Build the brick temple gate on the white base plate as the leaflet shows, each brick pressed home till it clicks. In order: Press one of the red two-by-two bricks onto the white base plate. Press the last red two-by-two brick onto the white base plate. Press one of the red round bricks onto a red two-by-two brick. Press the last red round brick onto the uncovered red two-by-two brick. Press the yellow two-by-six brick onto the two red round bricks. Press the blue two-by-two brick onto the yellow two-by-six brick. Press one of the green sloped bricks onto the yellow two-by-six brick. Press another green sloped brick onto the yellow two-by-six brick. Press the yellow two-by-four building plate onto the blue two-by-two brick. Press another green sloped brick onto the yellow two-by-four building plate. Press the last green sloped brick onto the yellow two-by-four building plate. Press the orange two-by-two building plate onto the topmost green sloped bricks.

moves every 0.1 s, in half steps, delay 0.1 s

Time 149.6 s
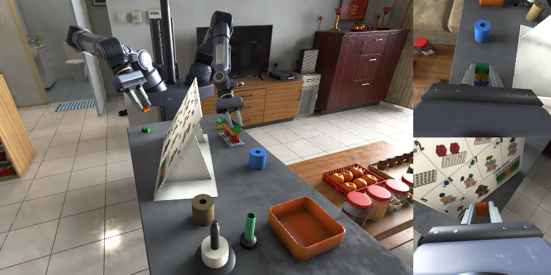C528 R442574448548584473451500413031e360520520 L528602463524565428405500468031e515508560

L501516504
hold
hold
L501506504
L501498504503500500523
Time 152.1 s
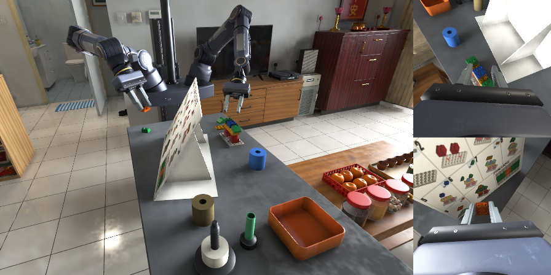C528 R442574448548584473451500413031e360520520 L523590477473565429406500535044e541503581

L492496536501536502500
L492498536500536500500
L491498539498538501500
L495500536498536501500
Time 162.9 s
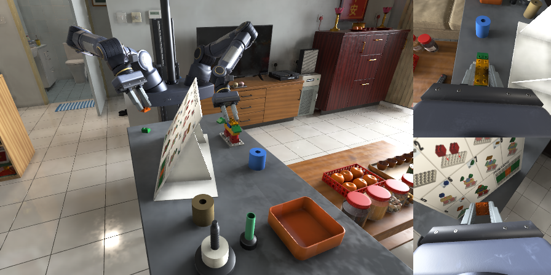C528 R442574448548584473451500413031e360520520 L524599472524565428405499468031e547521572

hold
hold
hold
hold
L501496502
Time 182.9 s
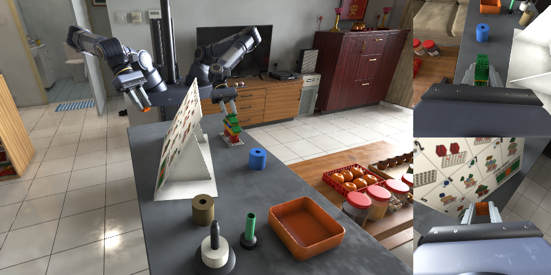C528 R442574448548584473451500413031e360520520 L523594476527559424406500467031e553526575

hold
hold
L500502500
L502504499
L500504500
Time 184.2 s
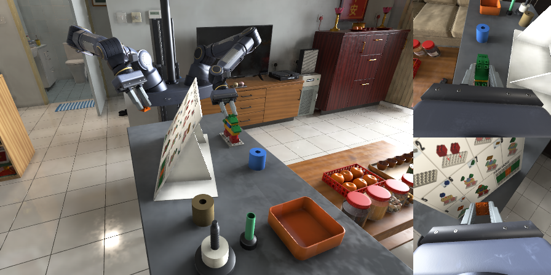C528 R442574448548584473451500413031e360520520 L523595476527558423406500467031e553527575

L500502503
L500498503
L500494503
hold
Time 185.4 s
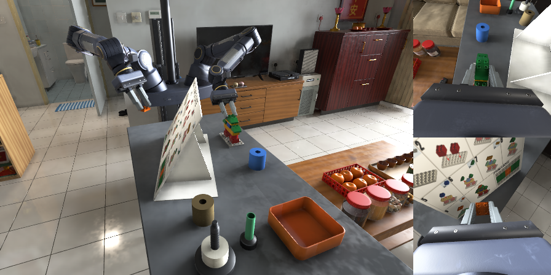C528 R442574448548584473451500413031e360520520 L523596476527558423405500467031e553527574

hold
hold
L502508503
L502500503503500500523
L502498503
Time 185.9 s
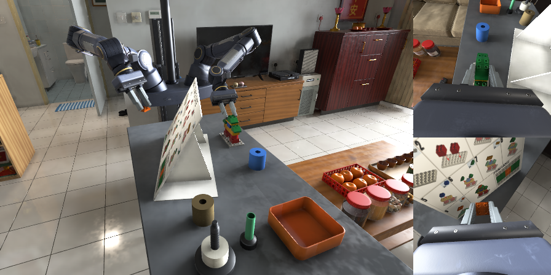C528 R442574448548584473451500413031e360520520 L523596476527558423405500467031e553528574

L500498503501500502500
L500498503
hold
hold
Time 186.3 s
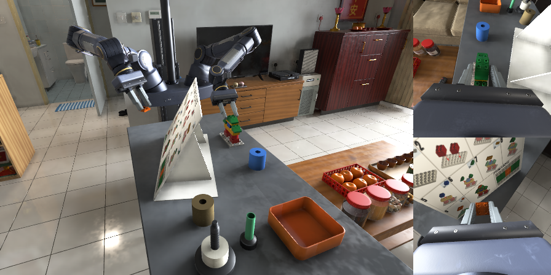C528 R442574448548584473451500413031e360520520 L523596476526559424405500467040e553527574

R504496505 L500494503
R519484513 L502472503
R539468523500502500500 L510452510
R559450533 L534456532500502500500
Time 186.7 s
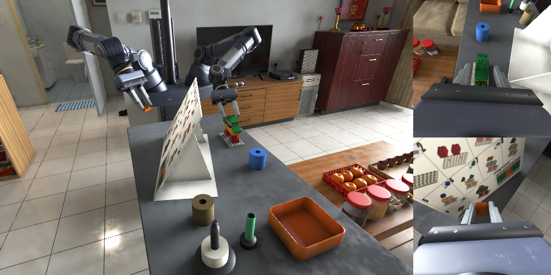C528 R444573449548584473451500413031e361519520 L523594476526559424405500467054e553525575

R568442539 L560476555503506500500
R576436543500502500500 L577490567503506500500
R575438541 L577498570501506502500
R575438541500502500500 L577502570501506502500e532482588
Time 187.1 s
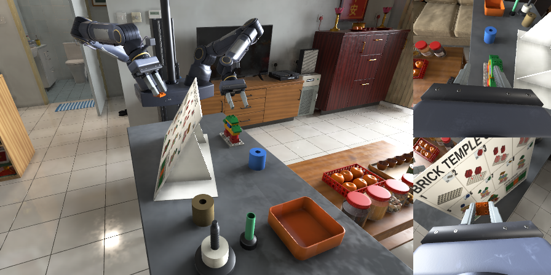C528 R456563455547584473450500413031e368511521 L533588484524560424405500470054e559517589

R575438541500502500500 L578502569503506500500e524482587
R575438541499502498500 L578502569502506499500e513478585
R574438543499502498500 L577502570500506500500e505476581
R574436543500504500500 L577500570501506502500e499474576
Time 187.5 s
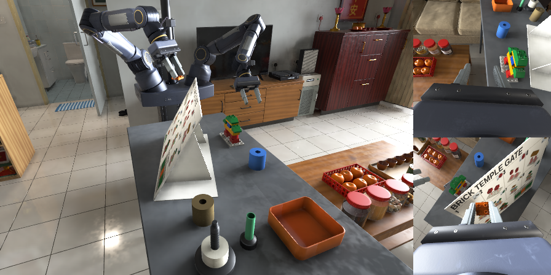C528 R475548465547584472448500414031e380504521 L552588501520561423403500475054e564512609

R575442541500504500500 L570500565503506500500
R581460542500510500500 L558502552
R579486543500518500500 L539500536500502500500
R570522538499526498500 L520500520
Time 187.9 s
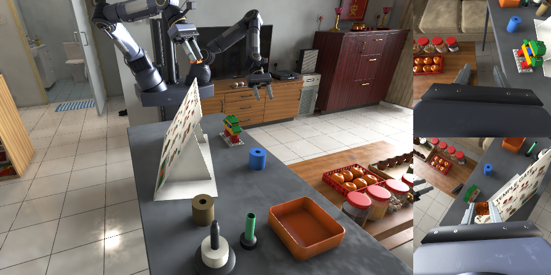C528 R492537474545584470444500417031e394499521 L567589514517562423402500478054e563507623

R560554530499532498500 L506498508
R548576524499536498500
R541580522499536498500
R537580523500536500500
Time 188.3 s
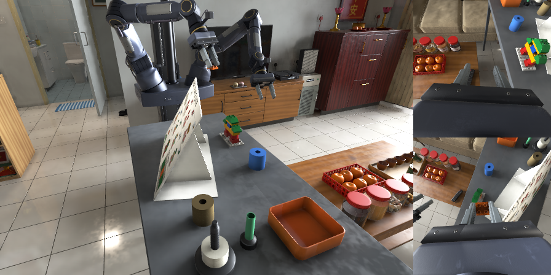C528 R506547480537584460427499432031e408498523 L570589517516562423402500479054e562506625

R537584523500536500500
R534586519500534500500
R532590516502532499500
R526594508500526497500
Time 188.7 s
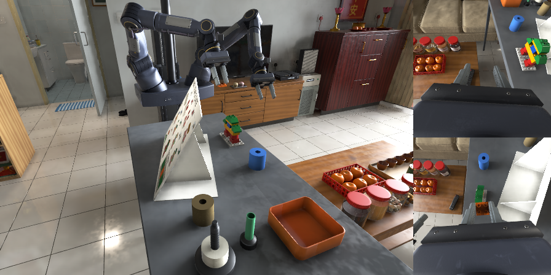C528 R515565485525584451411499454031e423502523 L570589517516562423402500479054e562506625

R520592500499518498500e553548488
R510576497500510500500
R505554496500504500500
R500524497
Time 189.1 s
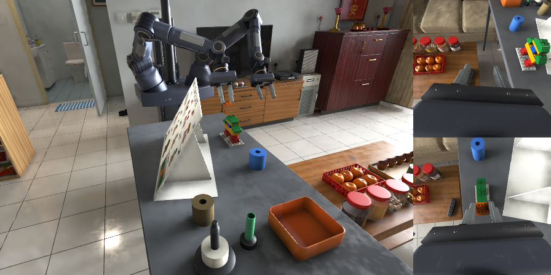C528 R520585485517584448405499467031e435511521 L570589517516562423402500479054e562506625

hold
hold
hold
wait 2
R494498499 L496498498
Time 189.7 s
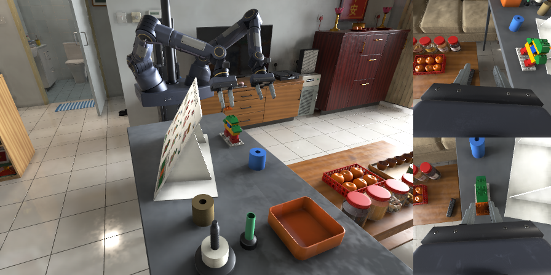C528 R520589485517584448405500468031e436512521 L570589517516562423402500479054e562506625

hold
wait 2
L497498502
hold
hold
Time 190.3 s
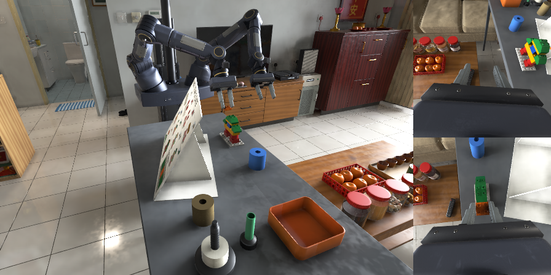C528 R520589485517584448405500468031e436512520 L570589516516562423402500479054e562506625

hold
R505498479
R512500456502502499500
R514502452
R514504458
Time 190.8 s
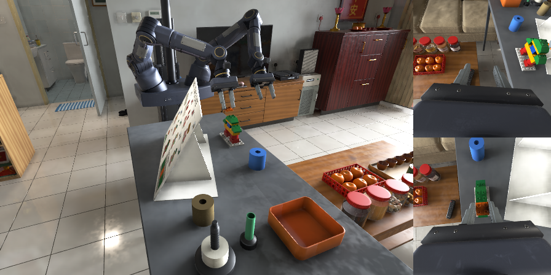C528 R521589480517584448405500468031e437515520 L570589516516562423402500479054e562506625

R509508471
R503510480
R500506493
R499500498
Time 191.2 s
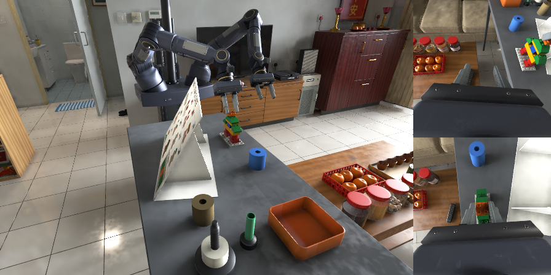C528 R524591473517584449405500468031e439519518 L570589516516562423402500479054e562506625

hold
R498498501502500499500
hold
hold
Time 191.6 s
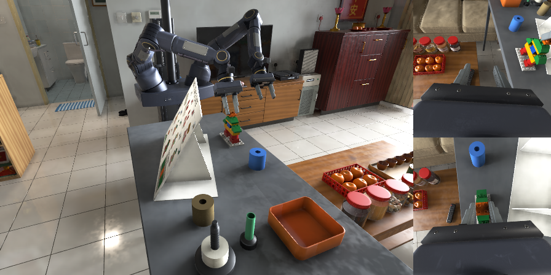C528 R524591473518584449405501468031e439520518 L570589516516562423402500479054e562506625

R496502501
R496504501
R498504501
R498504501
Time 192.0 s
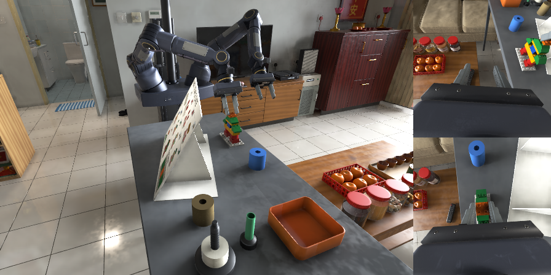C528 R524592473518584449405501468031e439520518 L570589516516562423402500479054e562506625

R498508501
R498514501
R498518501
R498524501501498502500
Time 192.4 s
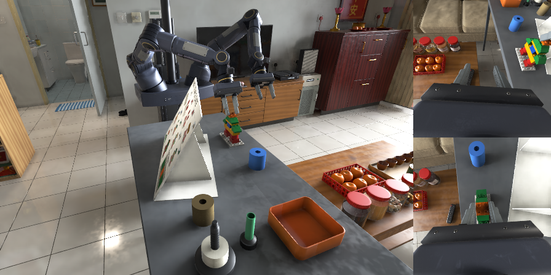C528 R524592473518584448405501469031e440520518 L570589517516562423402500479054e562507625

hold
hold
R498514501
R498504501
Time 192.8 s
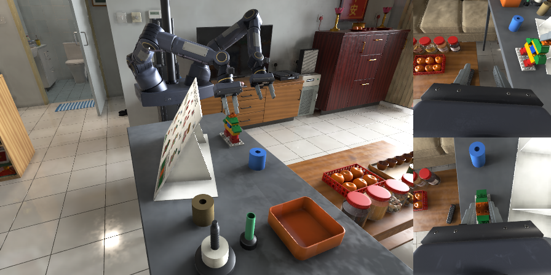C528 R524592473518583448405501468031e440520518 L570589516516562423402500479054e563507625

R498498501
R498494501
R497496502
R497498502
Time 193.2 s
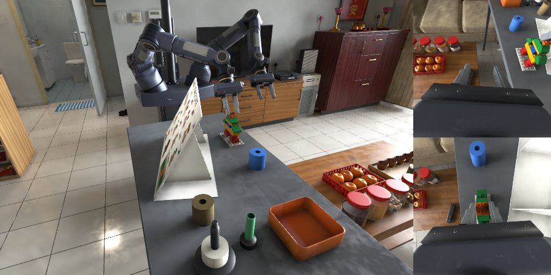C528 R524591473518584449405500468031e440520518 L570589516516562423402500479054e562507625

R498502501
R498506501
R498508501
R496512501
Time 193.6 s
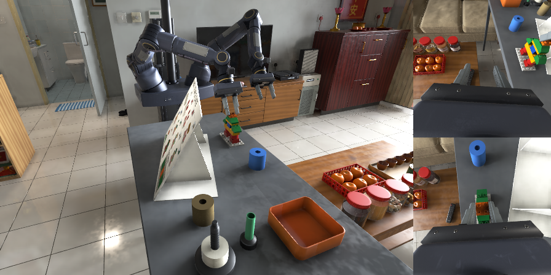C528 R524592473518584449405500468031e440520518 L570589516516562423402500479054e562506625

R496516501
R496520501
R496518501
hold
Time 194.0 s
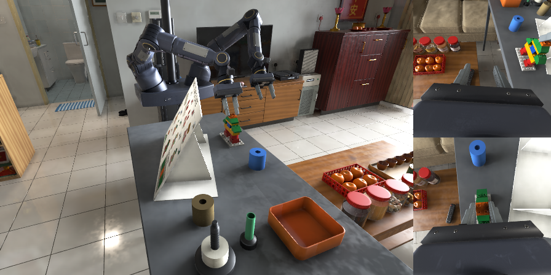C528 R524593473518584448405500468031e440520518 L570589516516562423402500479054e562507625

hold
R496508501
R496500501503500500523
L498498501
hold
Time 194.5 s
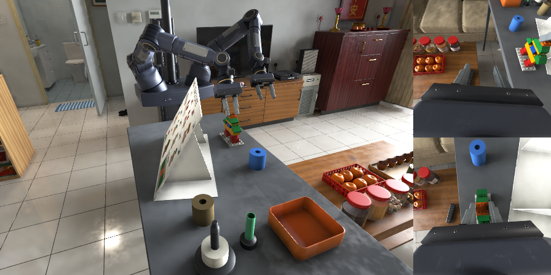C528 R524593473518584449405500468031e440520518 L570589516516562423402500479054e562507625

hold
R498498501
hold
R498492501
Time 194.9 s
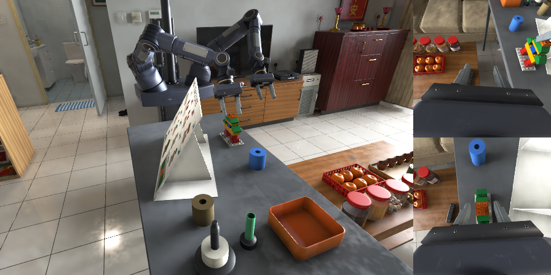C528 R524593473518584449405500468054e440521518 L570589516516562423402500479054e562507625

R496470498
R493448500
R483448537
R473460577
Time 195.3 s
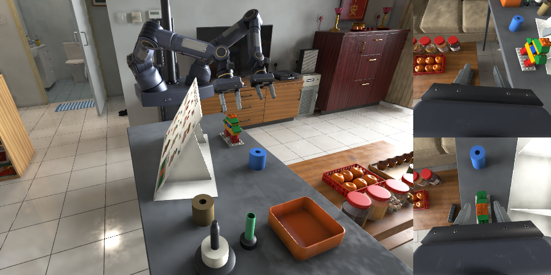C528 R523586473518584449405501468054e438518518 L570589516516562423402500479054e562507625

R468466601
R468472601
R473478582
R480486557
